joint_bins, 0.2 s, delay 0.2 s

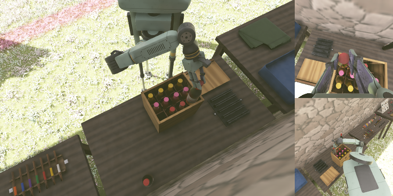R joints 32 113 -46 113 -74 94 47, 575 260 1173, 38 40 -83, 72 -69 0, 29. Torso joints 614. Base. Camera 960 98 1860, -38 -10 -92, -12 99 -6

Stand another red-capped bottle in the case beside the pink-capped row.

129 125 126 133 125 125 130 0 128 128 128 128
